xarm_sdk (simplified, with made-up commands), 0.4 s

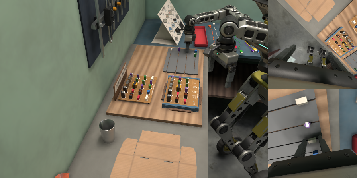R 231 -503 44, 0 0 -100, -52 -85 0, 40. L 490 191 326, 0 0 -100, 0 -100 0, 110. Base. Camera 1054 882 905, -23 -76 -60, -95 32 -3
right.set_servo_cartesian([231.0, -503.0, 43.7, -180.0, 0.1, -31.3])
right.set_gripper_position(312)
left.set_servo_cartesian([490.1, 191.2, 325.9, 180.0, 0.0, 0.1])
left.set_gripper_position(850)
base.move(0.0, 0.0, 0.0)

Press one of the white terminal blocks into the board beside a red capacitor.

right.set_servo_cartesian([230.9, -502.6, 51.1, -179.9, 0.1, -31.3])
right.set_gripper_position(3)
left.set_servo_cartesian([490.4, 191.1, 325.7, 180.0, 0.0, 0.1])
